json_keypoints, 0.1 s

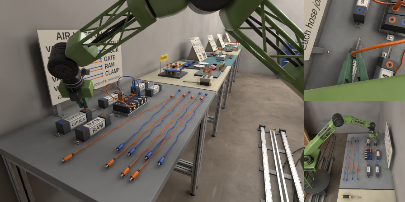R 1028 202 61, 24 -44 -87, -88 -48 0, 11. Base. Camera 472 704 371, 41 -83 -37, -90 -44 1
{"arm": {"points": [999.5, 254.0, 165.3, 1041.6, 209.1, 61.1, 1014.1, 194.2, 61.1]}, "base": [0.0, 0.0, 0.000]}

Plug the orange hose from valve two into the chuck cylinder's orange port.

{"arm": {"points": [999.5, 253.9, 157.8, 1036.9, 206.4, 53.6, 1019.0, 196.7, 53.6]}, "base": [0.0, -0.1, 0.000]}
